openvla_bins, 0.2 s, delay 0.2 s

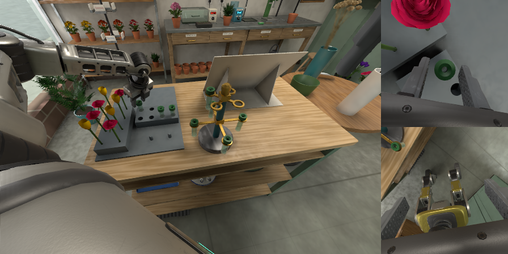R 227 -48 129, 0 67 74, 87 37 -33, 110. L -239 -117 626, -34 42 84, 58 -61 55, 43. Base. Head 30 48. Camera 485, 0 -67 -74

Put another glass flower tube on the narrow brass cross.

128 128 128 128 128 128 255 127 128 128 128 128 128 7 128 128 128 128 128
